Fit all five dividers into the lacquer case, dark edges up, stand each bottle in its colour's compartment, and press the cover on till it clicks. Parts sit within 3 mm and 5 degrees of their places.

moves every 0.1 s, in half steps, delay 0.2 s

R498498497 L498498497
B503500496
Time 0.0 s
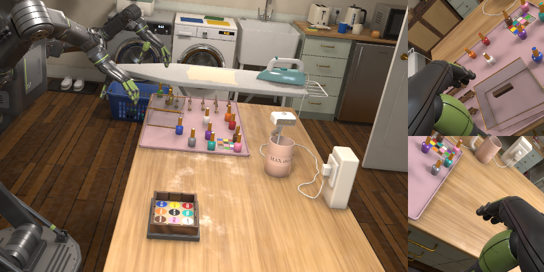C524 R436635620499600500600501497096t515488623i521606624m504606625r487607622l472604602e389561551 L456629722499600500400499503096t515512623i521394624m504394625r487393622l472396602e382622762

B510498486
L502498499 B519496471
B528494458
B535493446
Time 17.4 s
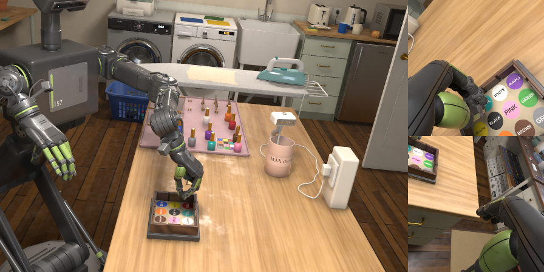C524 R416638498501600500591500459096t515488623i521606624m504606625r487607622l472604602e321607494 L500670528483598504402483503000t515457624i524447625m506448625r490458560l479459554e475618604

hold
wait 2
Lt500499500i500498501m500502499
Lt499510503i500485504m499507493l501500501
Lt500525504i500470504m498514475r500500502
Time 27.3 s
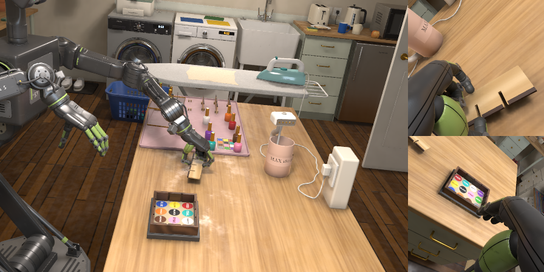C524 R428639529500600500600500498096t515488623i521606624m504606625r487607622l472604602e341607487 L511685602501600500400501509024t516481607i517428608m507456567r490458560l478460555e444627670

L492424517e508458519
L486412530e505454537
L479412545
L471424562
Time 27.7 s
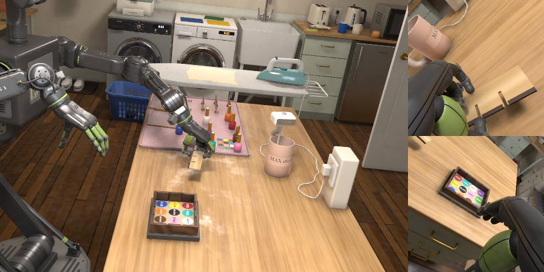C524 R428638528500600500600500498096t515488623i521606624m504606625r487607622l472604602e341607487 L509671606501600500400501509024t516481607i517428608m507456567r490458560l478460555e445619675

L465440578t499498499
L461458587499498503500i500505498r500500499l501499499
L458474594t500497499m500500499e475488595
L458488597i501506498m500500498r500500498l500499498e468494597
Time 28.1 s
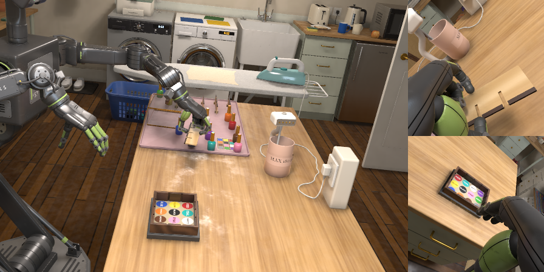C524 R428638529500600500600500498096t515488623i521606624m504606625r487607622l472604602e341607487 L503658619502600499400502509024t516481607i517427608m507456567r490458560l478460555e443613693

L456496598e461498594
L456500598t499497499r500499498e457502588
L456500598e448502589
L457502595
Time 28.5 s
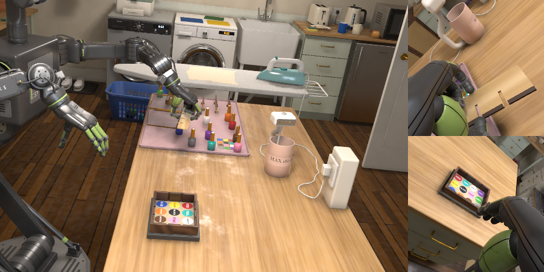C524 R428639529500600501600500498096t515488623i521606624m504606625r487607622l472604602e341608487 L494656639501600499400501508024t517481607i517428608m507456565r490458558l478459553e434613714

L456502598
L458500597
L458500597498498501500
L457500595
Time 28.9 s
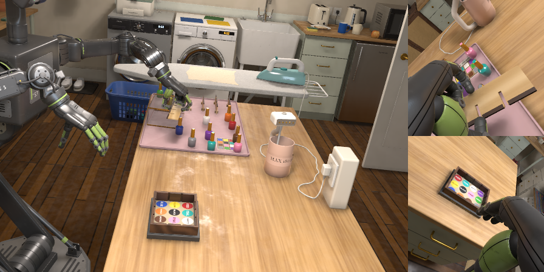C524 R428638529500600500600500498096t515488623i521606624m504606625r487607622l472604602e341607487 L485656660501600499400501508024t516481607i517428608m507456565r490457558l478459553e420614732

L457498595
L457500595
L457500595
L457500595
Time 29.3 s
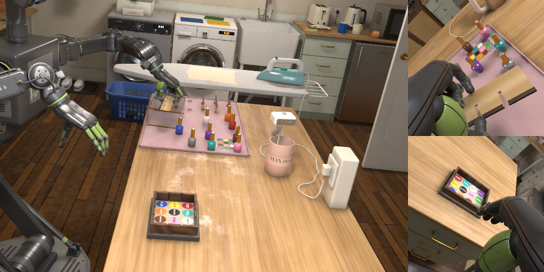C524 R428638529500600500600500498096t515488623i521606624m504606625r487607622l472604602e341607487 L475656681501600498400501508024t516481607i517428608m507456565r490457558l478459553e400614746

L457502595
L458508594
L459512591500498500500e410498515
L462522582e420502509
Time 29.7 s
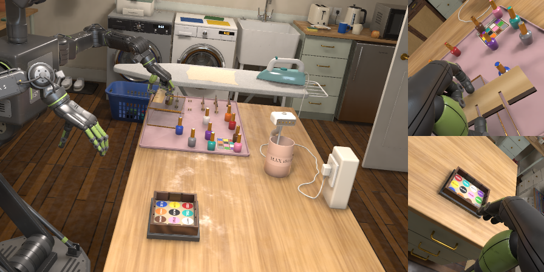C524 R427638529500600500600500498096t515488623i521606624m504606625r487607622l472604602e341607487 L465657705501600498400501508024t516481607i517428608m507456565r490457558l478459553e378613753

L471530566e438502504
L484532541
L494526516
L498514504
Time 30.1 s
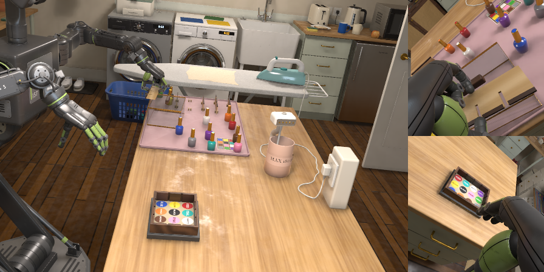C524 R427638529501600500600499498096t515488623i521606624m504606625r487607622l472604602e341607487 L458663719501600498400501507024t516481607i517428608m507456565r490457558l478459553e364613754

hold
hold
hold
hold
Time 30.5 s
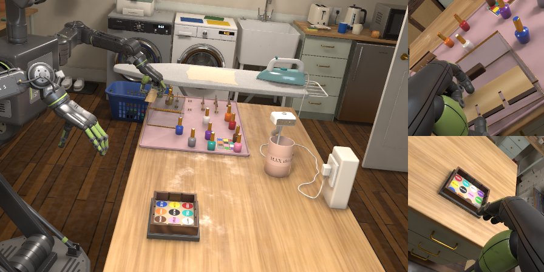C524 R427638529500600500600500498096t515488623i521606624m504606625r487607622l472604602e341607487 L458665720500600498400501507024t516481607i517428608m507456565r490457558l478459553e364613754

L501498497
L502498496
hold
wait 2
L500504500496500500500
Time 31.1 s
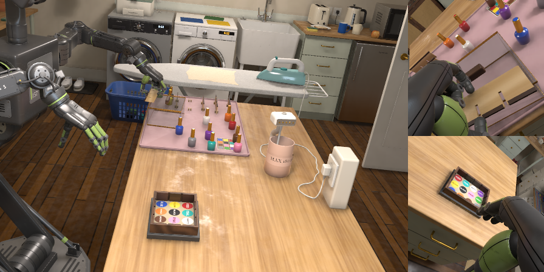C524 R427638529500600500600500498096t515488623i521606624m504606625r487607622l472604602e341607487 L458665720500600498400501507024t516481607i517428608m507456565r490457558l478459553e364613754

L501508502493498500500
L502512503491498501500
L502516503491498501500
L501518502
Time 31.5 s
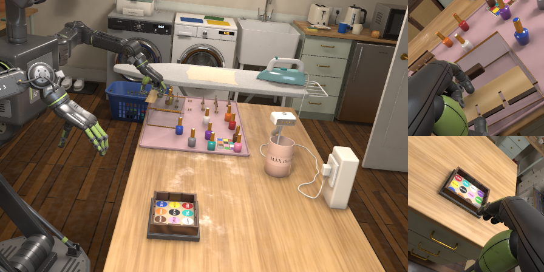C524 R427638529500600500600500498096t515488623i521606624m504606625r487607622l472604602e341607487 L458668720500600493400500506024t516481607i517428608m507456565r490457558l478459553e364613754

L500514500i500504499
Lt500499500i500501500
L501502497t500501500i500499500
Lt499503500i500497500
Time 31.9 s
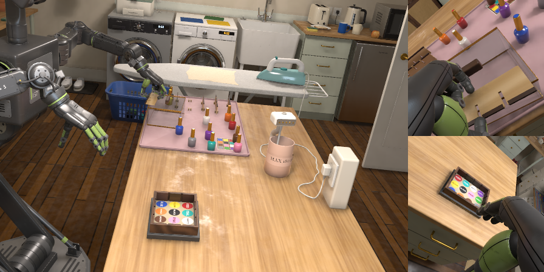C524 R427638529500600500600500498096t515488623i521606624m504606625r487607622l472604602e341607487 L458670720500600492400500505024t516481607i517427608m507456565r490457558l478459553e364613754

L500498500t498506502i500494500
Lt499505501i499494501m500501504r500502503l501501502
Lt500503501m500500506r500502504l500501504
Lt501500500m499500506r500501503
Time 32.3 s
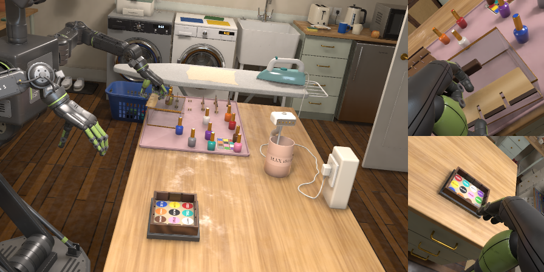C524 R427638529500600500600500498096t515488623i521606624m504606625r487607622l472604602e341607487 L458670720500600492400500505031t515486608i516422608m507456566r490458558l478459553e364613754

Lm499500505r500500502l500500503
Lr500500502
Lm500500502l500500502
Lm500500501r500500502
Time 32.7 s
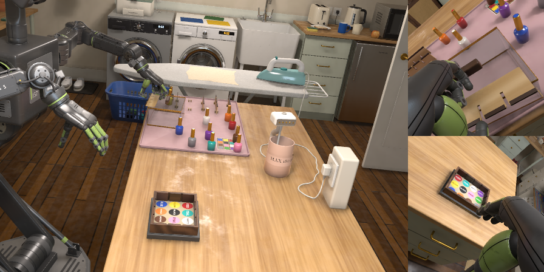C524 R427638529500600500600500498096t515488623i521606624m504606625r487607622l472604602e341607487 L458670720500600492400501505032t516486608i516421609m506457573r490459563l478460558e364613754

Lr500500502
L499496498l501500501
L499486498r500500502
L500472500
L500460500l500501501
L499452498
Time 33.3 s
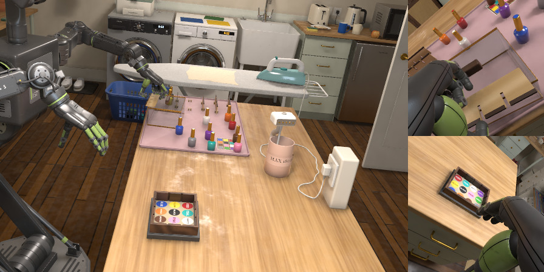C524 R427638529500600500600500498096t515488623i521606624m504606625r487607622l472604602e341607487 L458668720500600492400500505032t516486608i516421609m506457574r490459565l479460559e364613754

L500456500
L500466500
L500482500
hold
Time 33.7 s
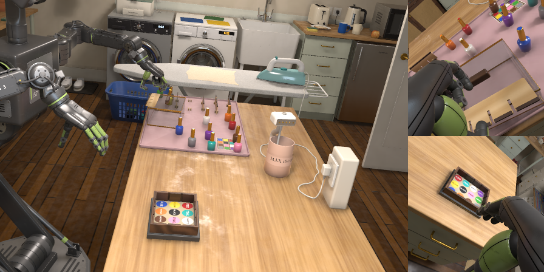C524 R427638529500600500600500498096t515488623i521606624m504606625r487607622l472604602e341607487 L458659720500600492400501505032t516486608i516421609m506457574r490459566l478461560e363613754

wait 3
Lt500500501i500499502m500500501
Lt501504507i500493509m500499512
Lt502513514i502483515m499486535
Lt499521514i504478513m499463547
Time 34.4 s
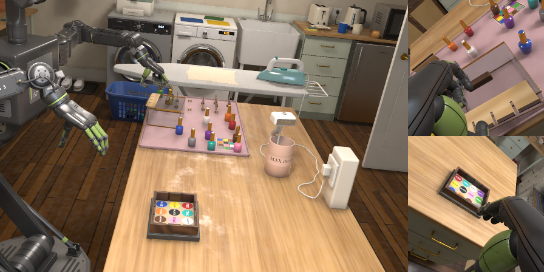C524 R427638529500600500600500498096t515488623i521606624m504606625r487607622l472604602e341607487 L458658720500600492400501505034t516486610i516419612m506457576r490459566l478461560e363613754

Lt498521508i507483506m500442538
Lt499513502i506492501m501455518
Lt499507499i504498500m501472503
Lm501488499
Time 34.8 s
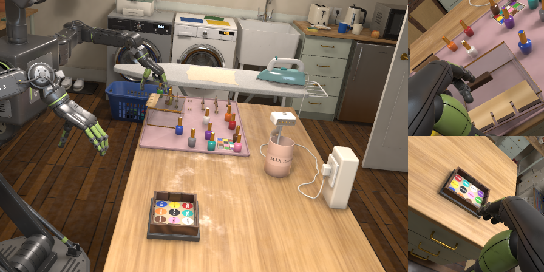C524 R427638529500600500600500498096t515488623i521606624m504606625r487607622l472604602e341607487 L458658720500600492400500505089t515508624i521396625m505413625r490459566l478461560e363613754

hold
hold
L499496498500500496500t500489501i500511500m500512500
L496494498499500491500t500483501
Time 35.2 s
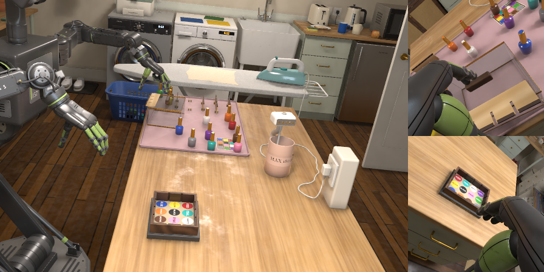C524 R427638529500600500600500498096t515488623i521606624m504606625r487607622l472604602e341607487 L458658720500600492400500505096t515512623i523396625m506394625r490459566l478461560e363613754

L491494501500500486500i500511500m500512500
L488496500502500477500t500488500i501510500m500512500e456506498
L486498500500500471500t500486500i501512500m500512500e443510496
L486498500500500467500t500485500i500511500m500512500
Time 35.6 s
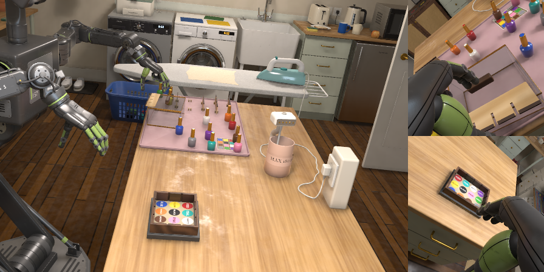C524 R427638529500600500600500498096t515488623i521606624m504606625r487607622l472604602e341607487 L457657721511599492401512505071t515495624i523410626m506409625r490459566l478461560e357613753

L486500500502500466500t500487500i500511500m500512500
L486500500500500467500t500490500i500512500m500512500
L486500500500500467500t500491500i500512500m500512500
L486500500500498467500t500501500i500501500m500501500
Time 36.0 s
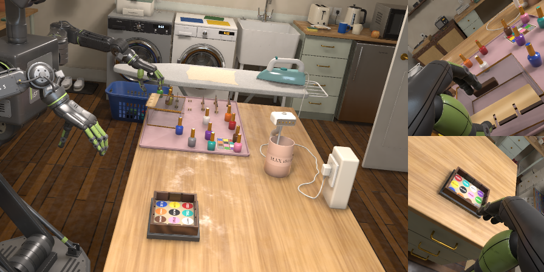C524 R427638529500600500600500498096t515488623i521606624m504606625r487607622l472604602e341607487 L455657721533594493406534506043t515481624i524423626m506423625r490459566l478461560e344615751

L486502500499498465500t500495499i499503499m500503499r500500498l501500498
L487502501500498464500t500497500i500503500m500503500r500501500l501500500
L487502501502500466500t500497500i500505500
L488502500500500467500t500502500i500499500m500499500l500500501
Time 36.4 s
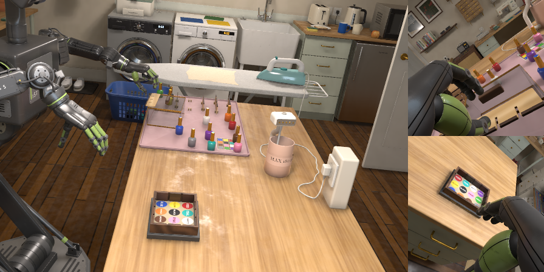C524 R427638529500600500600500498096t515488623i521606624m504606625r487607622l472604602e341607487 L453657721557582493418557505031t515476624i523430625m506429625r490459565l479461559e332630744

L488504500500498471500t500496499i500502499m500502499l500500499
L491506501501498476500t500501500i500501500m501500500l499500500
L496506500500500481500t500496500i500503500m500503500l500500499
L497506499498500489500t500495500i500503500m500503500r500500497l500500498
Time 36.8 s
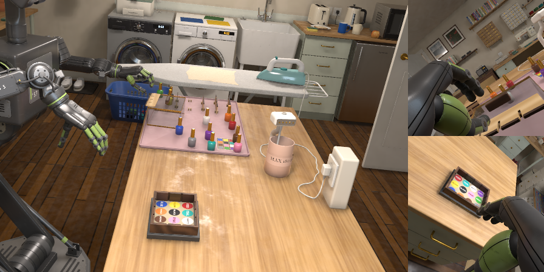C524 R427638529500600500600500498096t515488623i521606624m504606625r487607622l472604602e341607487 L451657721575566495434575504026t515473624i524432625m506432625r490460566l479461559e324646734

L500504500t501494499i500503499l501499497
L503500501500500500500t500501500i500499500m500499500r500500501l500500501
Lt500504501m500498501r500500502l500500502
Ll500500502
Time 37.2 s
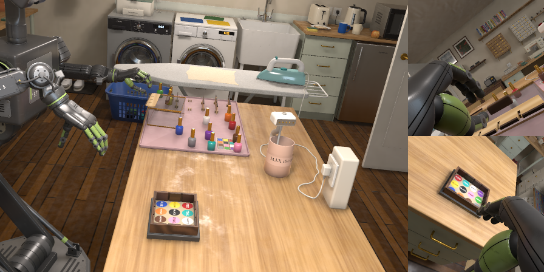C524 R427638529501600500600500498096t515488623i521606624m504606625r487607622l472604602e341607487 L450658721579561494440580504018t516468623i524436625m506435625r491460563l479461557e323649731

Lr500499501l500500501
hold
L501500502
hold
L501500502
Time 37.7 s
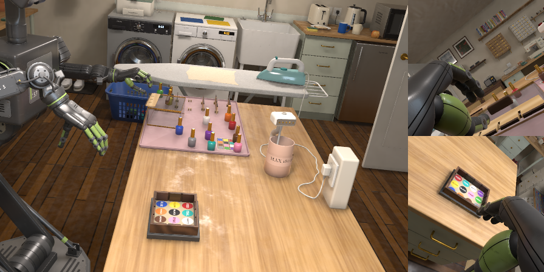C524 R427638529500600500600500498096t515488623i521606624m504606625r487607622l472604602e341607487 L450658721579561494439579504025t515473625i524434625m506433626r491460566l478461560e323649731

hold
L503500501
hold
L503506501
L504516500500498500500
L506520498
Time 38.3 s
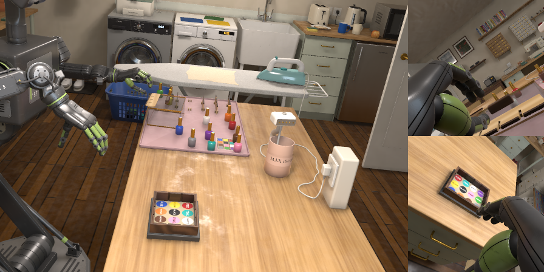C524 R427638529500600500600500498096t515488623i521606624m504606625r487607622l472604602e341607487 L450659721579561494439579504025t515473625i524434625m506433626r491460566l478461560e323649732

L506520498
L504518500500498500500
L504518500
L506518498
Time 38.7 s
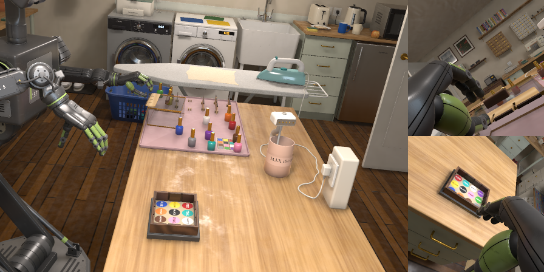C524 R427638529500600500600500498096t515488623i521606624m504606625r487607622l472604602e341607487 L451664721580560496440580503025t515473625i524434625m506433626r491460566l478461560e324653729

L511518498
L515520497
L521516499502498499500e518514502
L523508499
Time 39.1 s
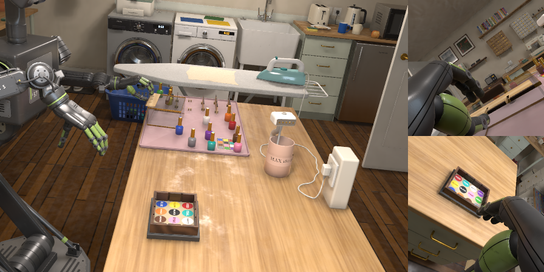C524 R427638529501600500600499498096t515488623i521606624m504606625r487607622l472604602e341607487 L454668720580560496440580503025t515473625i524434625m506433626r491460566l478461560e326657728

L523498499
L513490499
L504486500
L502482499
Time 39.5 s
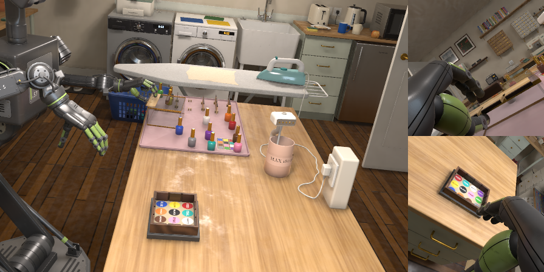C524 R427638529500600500600500498096t515488623i521606624m504606625r487607622l472604602e341607487 L457668720580560497440580503025t515474625i524434625m506433626r491460566l478461560e330658730

L502482499
L502484499t500498499
L503486501
L503486501t500499500
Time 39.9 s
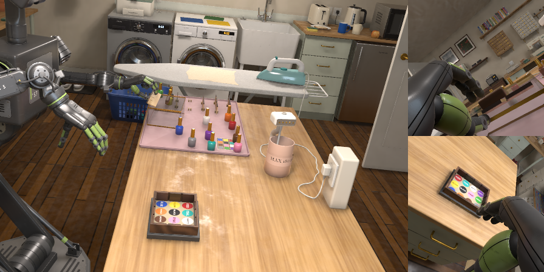C524 R427638529501600500600500498096t515488623i521606624m504606625r487607622l472604602e341607487 L457664720580560497440580503025t515473625i524434625m506433626r491460566l478461560e330656732

L503490501t500496500i500504500m500506499
L500498500
L497502499t500495500i500504500m500505500
L497504499t500496500i500504500m500504500
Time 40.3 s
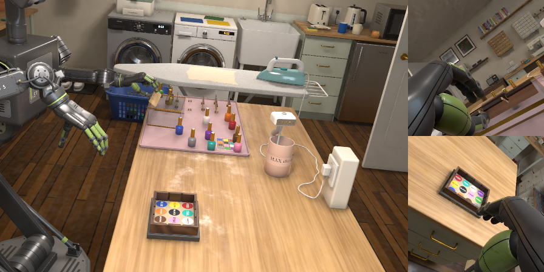C524 R427638529500600500600500498096t515488623i521606624m504606625r487607622l472604602e341607487 L457663720580560497440580503017t515469624i524437625m506438625r491460566l478461560e330655733

L497504499t500496500i500504500m500504500
L498504501t500496500i500504500m500505500
L498504501t499496500i500504500m500505500
L498504501t499496500i500504500m500505500
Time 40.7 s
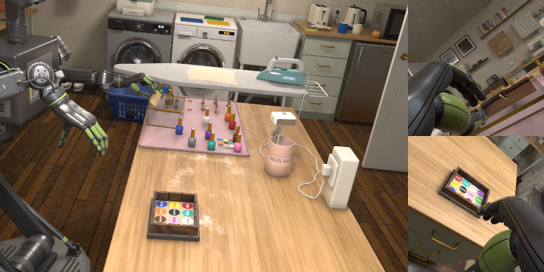C524 R427638529500600500600500498096t515488623i521606624m504606625r487607622l472604602e341607487 L456663720580560497440580503009t516465624i524441625m506442625r491460566l478461560e329655732

Lt500496500i500505500m500505500
L500500500t500495500i500505500m500504500
Lt500501500i500505500m500500499
Lt500496499i500501500m500502499
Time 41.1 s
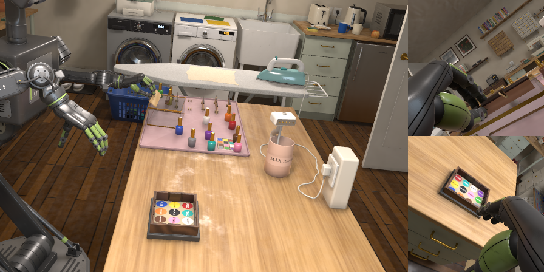C524 R427638529500600500600500498096t515488623i521606624m504606625r487607622l472604602e341607487 L456664721580560497440580503001t515463625i524446626m506447626r491460566l478461560e329655731

Lt501491497i499502499m500504498r500500498l501500498
Lt501486495i499503498m499506498r500500497
Lm499506497l501500497
L502494499t501488496i499505498m499507497r499500497l501500497
